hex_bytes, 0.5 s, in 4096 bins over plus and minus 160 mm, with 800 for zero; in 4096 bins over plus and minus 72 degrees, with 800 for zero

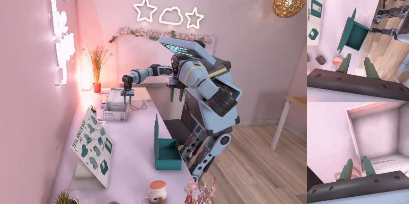R -185 726 1609, -1 100 0, -100 -1 -3, 32. L 145 429 1026, 0 100 0, 97 0 25, 40. Base. Camera 839, 2 40 92, 100 -5 0

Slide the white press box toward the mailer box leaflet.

7F9806899800800800C86800800800800800800A1C800800800
